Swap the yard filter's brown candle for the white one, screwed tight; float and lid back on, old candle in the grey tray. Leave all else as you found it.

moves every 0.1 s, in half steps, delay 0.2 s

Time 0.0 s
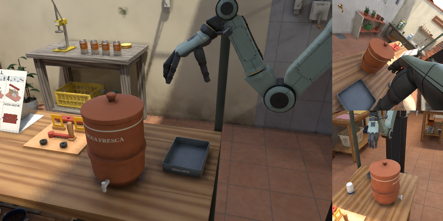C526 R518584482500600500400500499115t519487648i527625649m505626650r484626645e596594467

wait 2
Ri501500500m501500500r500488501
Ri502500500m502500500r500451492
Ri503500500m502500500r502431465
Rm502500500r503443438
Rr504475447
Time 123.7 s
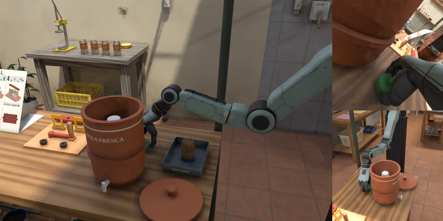C526 R473663498500600500401500516056t519518649i531593650m508593650r486548580e584616469

Rt503536492i499485497m499484495r500500496
Rt504539490i498482497m499482495r500500496
R500496500t504539489i498480496m499480494r500500496
R500474500t504538490r500500497
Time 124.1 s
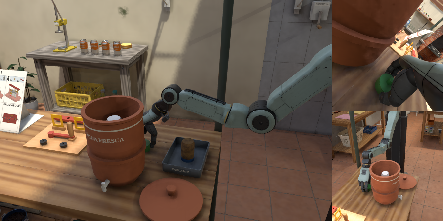C526 R473663498500600500401500516052t519521648i531592650m508591649r487548577e584616469

R500448500t503535491i498481497m500482495r500500497
R500422500500498500500t503532492i499483497m500484496r500501497
R500404500t502528494i499485498m501486497r500501497
R500394500500498500500t502524495i499487498m500488497r500501497
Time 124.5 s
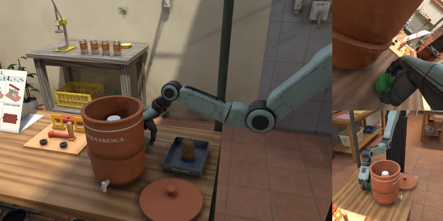C526 R473655498500600500401500515052t519520648i530592650m507591649r487549572e583615469

R500396500t501521496i499489498m500489497r500501497
R500396500t501519497i499490499m500490498r500501498
R500394500500498498500t501518497r500502498
R498394500t502521497
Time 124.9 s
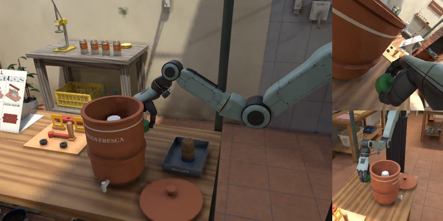C526 R474633498499600500401499514052t519520648i531592650m508591650r486550568e577610472

R498396500t502523496i498488498m500488497
R498394498498498500500t502524496
R497396492
R488404475500498498500i499488498
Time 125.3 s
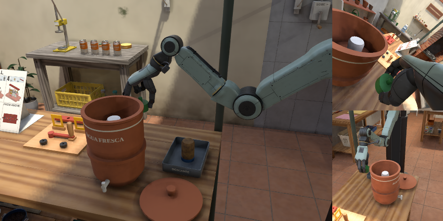C526 R473609498499600500401499513052t519520649i531592650m508591650r486552567e569601475

R477414456
R469430436
R461444423500498500500
R458460415
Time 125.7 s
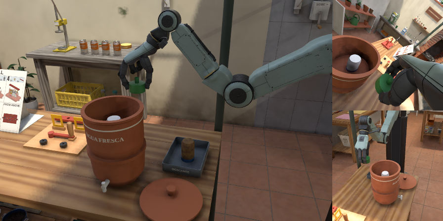C526 R470589491500600500401500512052t519520649i531592650m508591650r486552567e559589472

R458472411500498500500
R456488411
R458504415
R467528433500498502500
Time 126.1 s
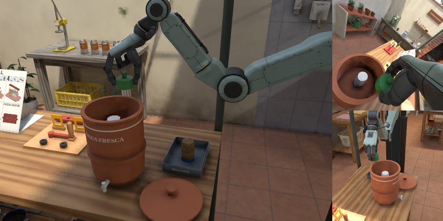C526 R461581472500600500401500511052t519520649i531592650m508591650r486552567e553581461

R477544454
R490544477
R497534492
R500518498
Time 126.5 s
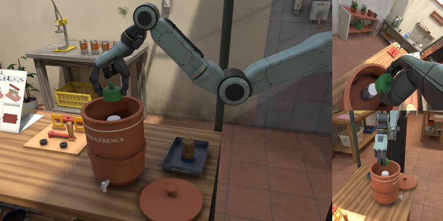C526 R454588458500600500400500510052t519520649i531592650m508591650r486552567e553583454

R500506500
hold
hold
hold
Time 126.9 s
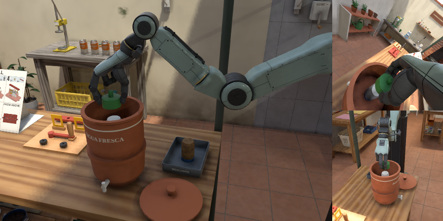C526 R454591458500600500400500510052t519520649i531592650m508591650r486552567e554585454

R502520500
R502542500
R500550500
R500546500
R502538500
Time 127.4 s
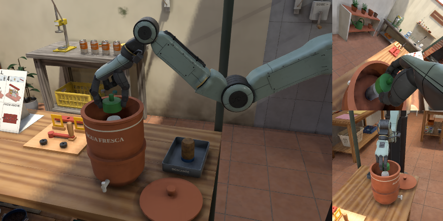C526 R454597458500600500400500510052t519520649i531592650m508591650r486552567e556589454

R500530500
R500526500
R500524500
R500524500
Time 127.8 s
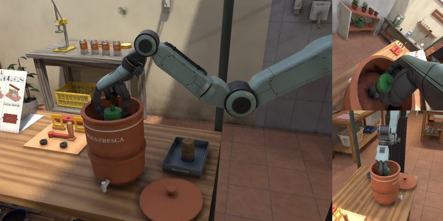C526 R454606458500600500400500510052t519520649i531592650m508591650r486552567e558592454

R500522500
R500512500
hold
hold
